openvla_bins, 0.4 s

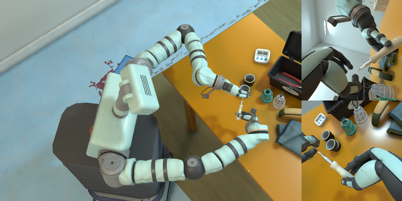R 386 59 1771, -60 -34 72, 76 3 65, 10, tips 12 24 105, 20 46 106, 4 48 105. L 404 -22 1753, 81 24 53, -47 -27 84, 8, tips 15 -25 91, 14 -54 92, 6 -37 62. Camera 2479, -14 -47 -87

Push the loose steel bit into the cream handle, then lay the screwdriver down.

128 128 128 128 128 128 0 128 127 128 128 129 128 128 129 129 121 120 122 128 127 129 67 127 136 128 127 121 127 128 128 128
